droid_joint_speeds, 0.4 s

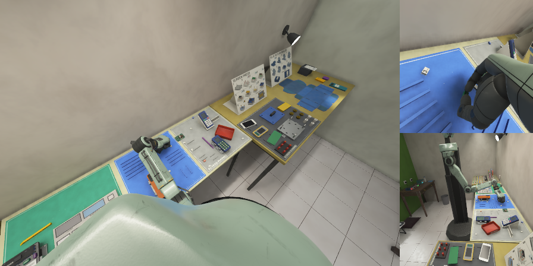R joints -79 21 87 -33 -90 59, 295 555 19, 0 0 -100, 97 25 0, 1, tips 22 41 129, 24 70 131, 8 52 79, -13 50 71. Torso joints 614. Base. Head 40 52. Camera 87 49 805, 47 40 -78, 64 -76 0

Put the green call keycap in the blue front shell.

[0.27, -0.15, 0.34, 0.01, -0.14, -0.11, 0.99, 0.000, 0.000, 0.000, 0.000, 0.000, 0.000, 0.000, 0.003, -0.005, 0.000, 0.004, -0.004, 0.000, 0.000, 0.000, 0.000, 0.00, 0.00]
